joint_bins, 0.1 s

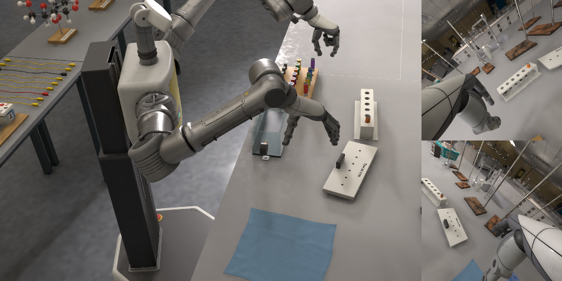R joints 99 107 -72 90 -76 79 -172, 521 -498 303, 0 0 -100, 100 0 0, 104, tips 9 -10 133, 25 112 135, 7 113 135, -11 113 131. L joints 116 62 -100 110 85 -54 61, 682 118 202, 1 0 -100, -95 30 -1, 15, tips 15 -28 135, 16 -73 135, 7 -47 80, -10 -43 71. Torso joints 642. Base. Camera 331 -1611 1184, -5 79 -61, 100 -1 -9

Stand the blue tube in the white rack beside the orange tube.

128 128 128 128 128 128 128 255 128 128 128 128 128 128 128 128 128 128 128 128 124 139 126 137 122 131 127 38 128 128 128 128 128 128 128 128 128 128 128 128 128 128 128 128
